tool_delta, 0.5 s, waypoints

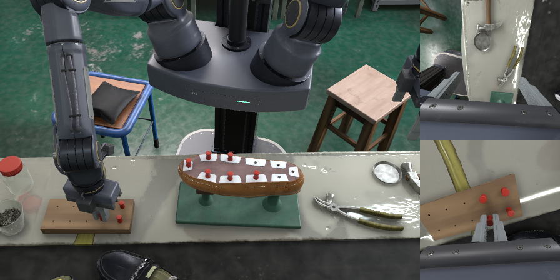R -253 837 523, 0 100 0, 97 0 -23, 11. L 434 630 650, 0 100 0, -4 0 -100, 110. Base. Camera 886, 0 74 67, 100 0 0

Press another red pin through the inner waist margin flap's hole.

R516533399500500500489 L500500500 B500500500
